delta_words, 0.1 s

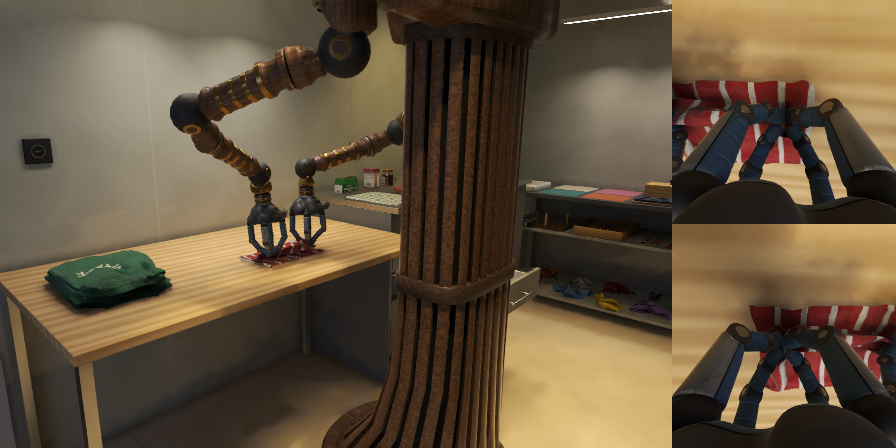R -107 474 1778, 3 99 -11, -100 3 -2, 8, tips 0 -14 173, 12 0 173, 0 14 173, -11 -1 171. L -237 475 1646, 11 99 -3, 2 -3 -100, 10, tips 0 16 174, 13 1 172, 1 -14 173, -13 1 173. Base. Camera 1319, 0 22 98, 100 0 0

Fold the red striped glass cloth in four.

R right 4 down 10 near 2 tipaway 4 close 8t500520486i471500477m499469477r527501480 L right 5 down 9 near 3 tipleft 4 close 10t500479486i471498478m499530477r530499477 B500500500
